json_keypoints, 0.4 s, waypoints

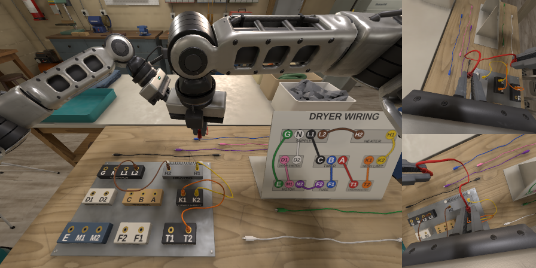R 381 4 1050, 26 -4 -97, -15 -99 0, 10. L 495 69 1045, -1 -63 -77, -100 1 1, 11. Base. Head 0 45. Camera 121 0 1296, 71 0 -71, 0 -100 0
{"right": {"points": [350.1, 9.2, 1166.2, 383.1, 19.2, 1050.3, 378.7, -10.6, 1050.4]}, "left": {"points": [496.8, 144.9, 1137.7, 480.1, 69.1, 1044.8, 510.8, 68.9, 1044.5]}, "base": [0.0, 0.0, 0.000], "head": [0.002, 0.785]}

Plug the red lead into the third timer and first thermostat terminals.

{"right": {"points": [335.5, 18.8, 1164.5, 372.2, 20.3, 1049.8, 367.1, 0.7, 1049.7]}, "left": {"points": [491.2, 141.8, 1133.2, 480.5, 61.1, 1044.4, 500.6, 61.2, 1044.3]}, "base": [-0.1, 0.0, 0.000]}
